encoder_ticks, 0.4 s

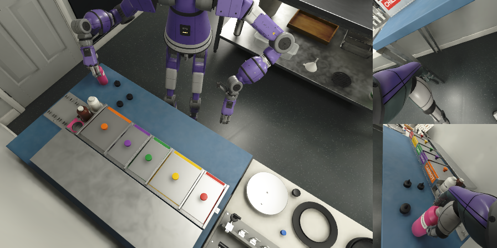R joints -17 30 50 120 68 -84 -37, 255 -433 954, 0 0 -100, 94 34 0, 41, tips 15 20 124, 24 76 125, 7 77 125, -10 42 56. L joints 30 66 -73 109 15 -44 72, 273 279 750, -25 0 -97, -97 1 25, 96, tips 15 12 123, 21 -106 124, 4 -106 125, -13 -107 122. Torso joints 518. Base. Camera 961 127 1894, -45 -4 -89, -16 99 3
1859,2385,2614,3413,2826,1096,1627,41,15,20,124,24,76,125,7,77,125,-10,42,56,2384,2799,1222,3294,2214,1542,2869,96,15,12,123,21,-106,124,4,-106,125,-13,-107,122,518,0,0,2048

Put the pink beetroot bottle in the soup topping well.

1865,2433,2655,3450,2865,1046,1692,27,17,42,119,23,65,123,6,66,123,-10,42,56,2384,2799,1222,3293,2214,1543,2869,96,15,12,123,21,-106,124,4,-106,125,-13,-107,122,518,0,0,2048
